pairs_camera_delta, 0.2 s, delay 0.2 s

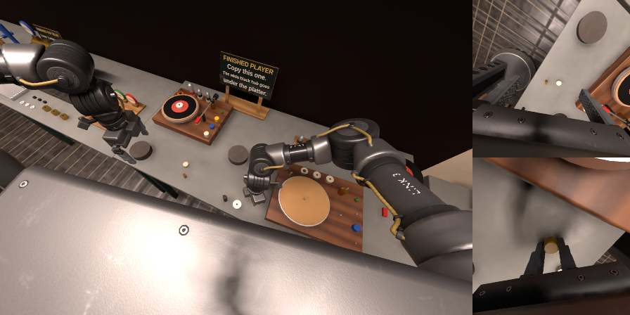R 72 172 748, -1 49 87, 29 83 -47, 25. L -342 -40 598, 0 49 87, 9 -87 49, 110. Base. Camera 753, 0 -49 -87

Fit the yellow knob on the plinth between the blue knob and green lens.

R: position x=+17 y=-29 z=-60 grip=-24 | L: position x=+0 y=+0 z=+0 | base forward=+0 left=+0 turn_left=+0.0
